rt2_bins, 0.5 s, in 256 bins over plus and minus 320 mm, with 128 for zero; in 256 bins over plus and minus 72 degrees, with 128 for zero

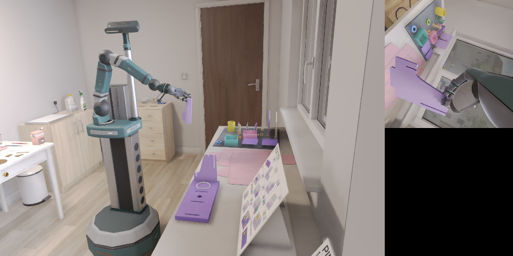R 38 605 384, 52 75 -41, -82 58 3, 0, tips 15 38 124, 22 52 125, 5 53 124. Base. Camera 1572 1127 669, -91 -30 -28, -29 95 -5

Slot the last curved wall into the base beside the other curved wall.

0 128 128 128 128 128 128 255 128 128 128 128 128 128 128 128 128 160 129 135
